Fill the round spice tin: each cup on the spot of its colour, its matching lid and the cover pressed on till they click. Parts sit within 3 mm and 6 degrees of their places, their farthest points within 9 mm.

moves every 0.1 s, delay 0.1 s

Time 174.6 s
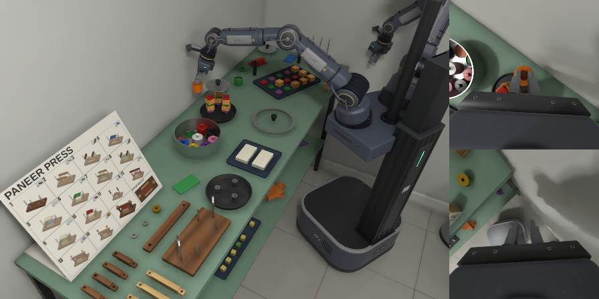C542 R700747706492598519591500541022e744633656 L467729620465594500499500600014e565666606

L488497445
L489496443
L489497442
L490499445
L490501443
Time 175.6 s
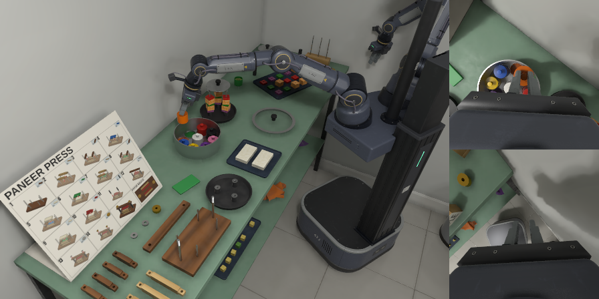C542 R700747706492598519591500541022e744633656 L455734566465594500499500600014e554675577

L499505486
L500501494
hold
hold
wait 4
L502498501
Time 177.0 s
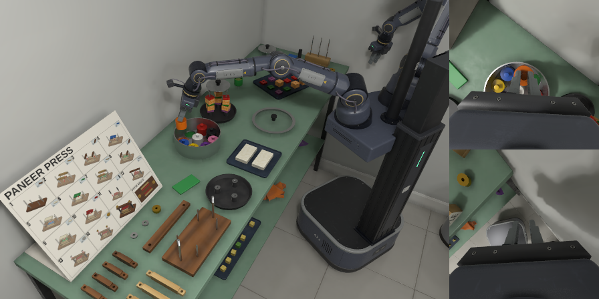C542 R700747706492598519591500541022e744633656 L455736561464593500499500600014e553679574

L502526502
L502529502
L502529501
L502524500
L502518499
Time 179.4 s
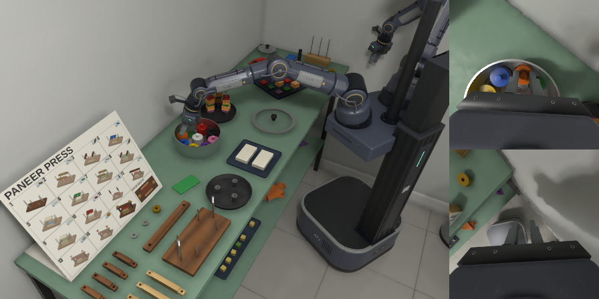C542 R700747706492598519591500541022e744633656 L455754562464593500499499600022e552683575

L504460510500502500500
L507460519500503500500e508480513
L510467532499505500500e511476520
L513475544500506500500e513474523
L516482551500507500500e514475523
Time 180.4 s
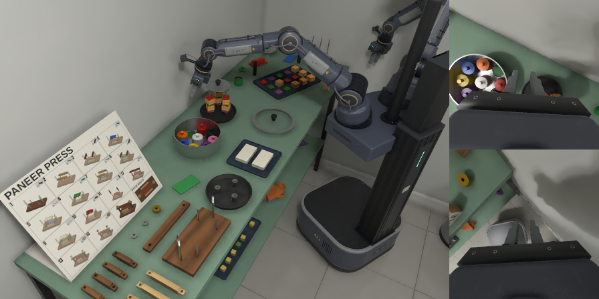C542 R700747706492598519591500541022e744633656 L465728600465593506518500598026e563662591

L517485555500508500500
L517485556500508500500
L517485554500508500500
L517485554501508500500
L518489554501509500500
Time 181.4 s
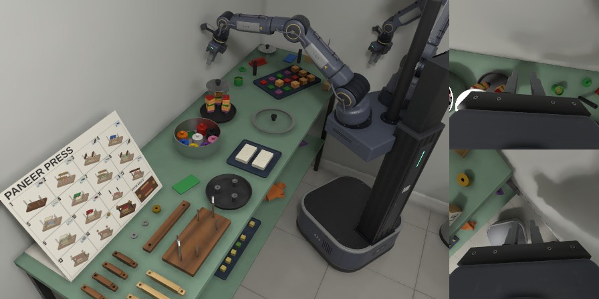C542 R700747706492598519591500541022e744633656 L485721655468593516545500589026e573659611

L530521545501508500500
L530521545501508500500
L530521545500508500500e511509524
L531521546500509500500e511512526
L531522546500509500500
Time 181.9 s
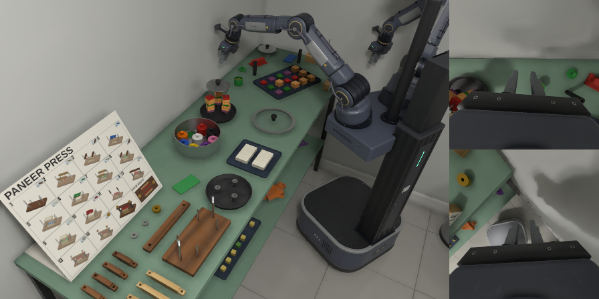C542 R700747706492598519591500541022e744633656 L499732679471593520558500582026e579661621

L530521545501508500500
L529521545501508500500
L530521545500508500500
L529521544500508500500
L530521544500508500500
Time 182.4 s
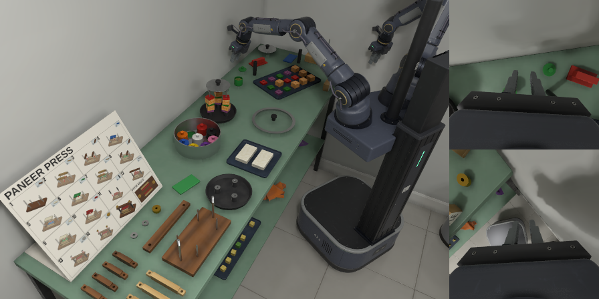C542 R700747706492598519591500541022e744633656 L515744703474593525569500572026e583669633

L525518537500507500500
L521514530501505500500
L513509519501503500500
L507504510501502500500
L503501503
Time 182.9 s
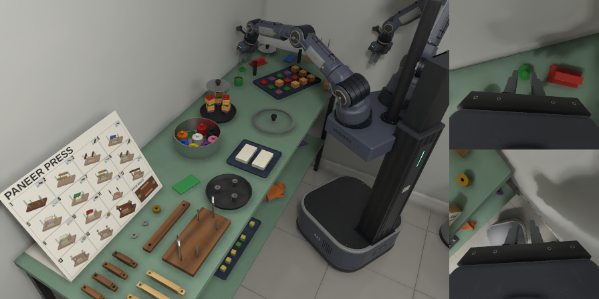C542 R700747706492598519591500541022e744633656 L525752719477593527576500566026e587681642

L501500500
hold
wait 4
L499499498
hold
hold
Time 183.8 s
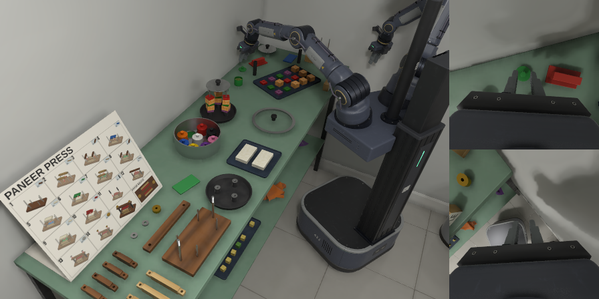C542 R700747706492598519591500541022e744633656 L525752720477593528576500565026e586682643

L501500498
hold
L501500499
L500506499
L500515498
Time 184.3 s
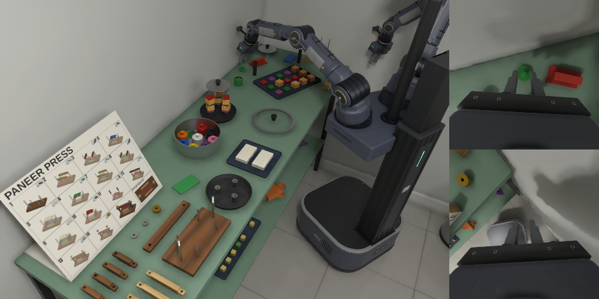C542 R700747706492598519591500541022e744633656 L525752720477593528576500565026e586682643

L501522498
L501522499
L501520499
L500515499500500500474
L501509499
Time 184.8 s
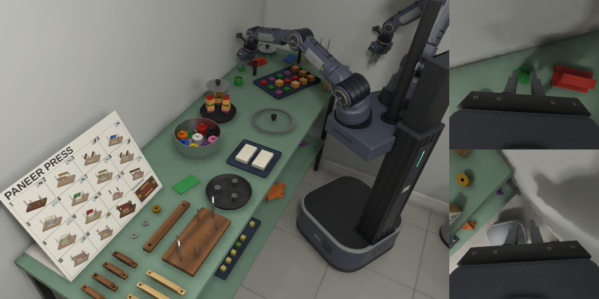C542 R700747706492598519591500541022e744633656 L525762719477593528576500565026e586686644

L501504499
hold
L500500498
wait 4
L500496499
L500491498
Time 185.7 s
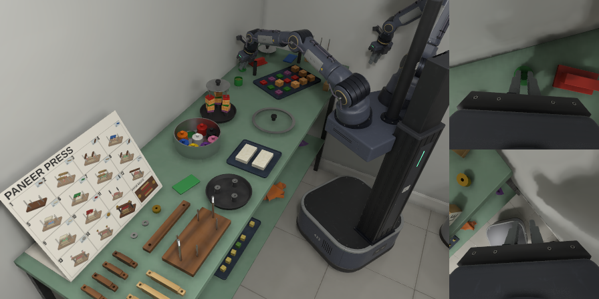C542 R700747706492598519591500541022e744633656 L525765719477593528576500565013e586688644

L500480497
L500472494
L498465485500498501500
L496467474499496500500
L493473461500495500500
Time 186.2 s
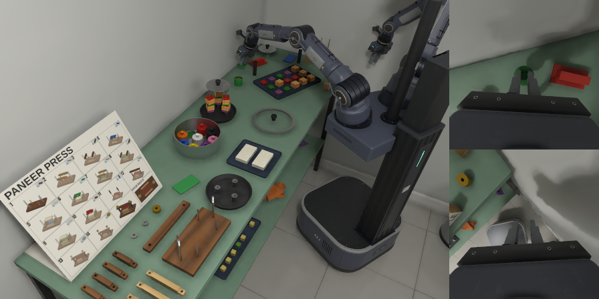C542 R700747706492598519591500541022e744633656 L525755717476593527575500566013e586680642

L492482452500494500500
L491490447500493500500
L491494447499493500500
L492498454499494500500
L494500463500495500500
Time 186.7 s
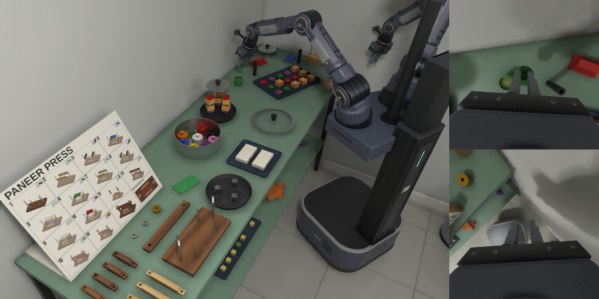C542 R700747706492598519591500541022e744633656 L521746693473593524568500574013e588659629

L496501475
L498501487500498500500
L499500494
L500499498
hold
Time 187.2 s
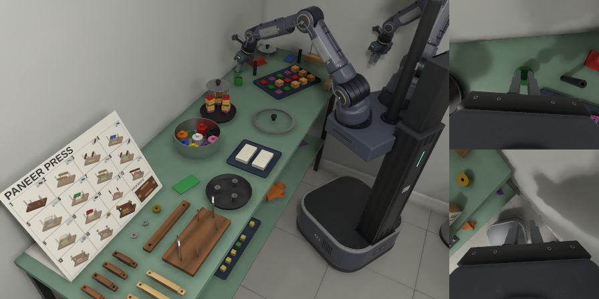C542 R700747706492598519591500541022e744633656 L518747682472593523564500577013e587655624

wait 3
L501507499
L501514499e499508508
L501519499
L501517500
L500514499
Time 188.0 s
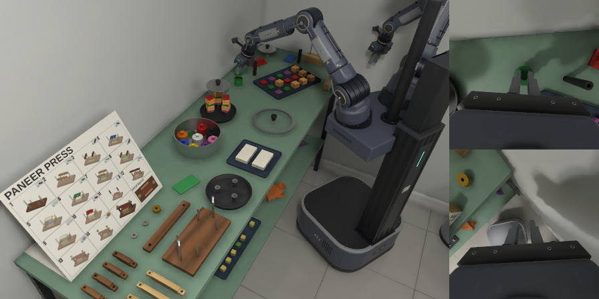C542 R700747706492598519591500541022e744633656 L519752682472593523564500577013e587657626

L501510499
L501509499
L501510499
L501512498
L502516497499500499500
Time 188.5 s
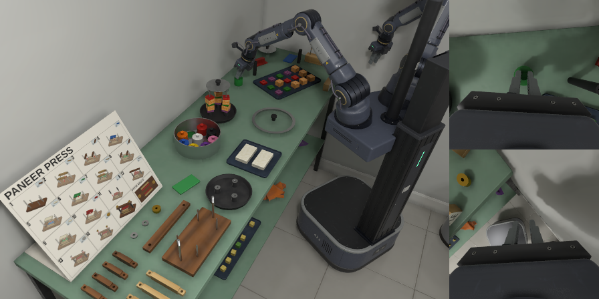C542 R700747706492598519591500541022e744633656 L519757682472593523564500577013e586659627

L502520497
L502523497
hold
hold
hold
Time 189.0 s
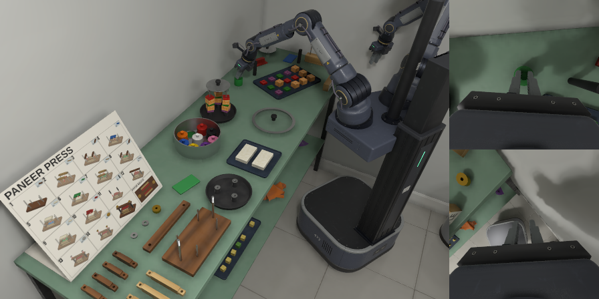C542 R701747706491598519591500541022e744633656 L519757682470592525564500577013e586659627

L502520496
L502514496
L502501497
L502484497
L502462497
L500445497
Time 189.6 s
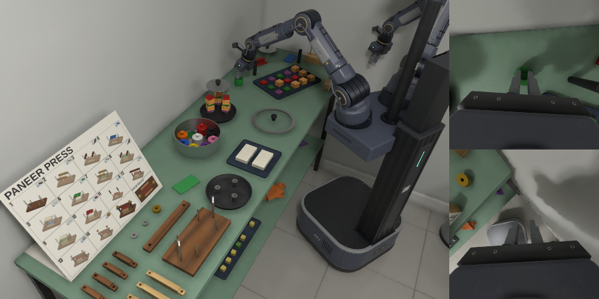C542 R700747706492598519591500541022e744633656 L519756682472593522564500577013e586658626

L496445494
L489449490500499500500
L480456483500497500500
L472460476500496500500
L467465471500496500500
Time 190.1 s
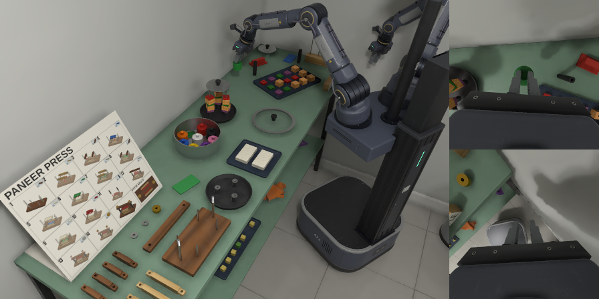C542 R700747706492598519591500541022e744633656 L515730678472593522562500578013e589649619

L464468469501496500500
L463471466500496500500
L465474464500496500500
L468481461500496501500
L469487456500496501500
